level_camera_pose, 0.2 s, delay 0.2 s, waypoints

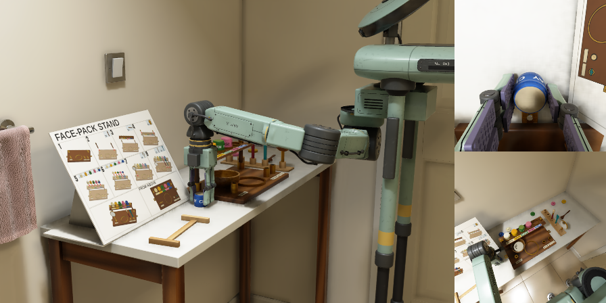R -77 496 1613, 0 100 0, -88 0 47, 39. Base. Camera 1324, 0 22 98, 100 0 0
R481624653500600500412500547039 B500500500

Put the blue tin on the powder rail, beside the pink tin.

R481623653500600500412500547028
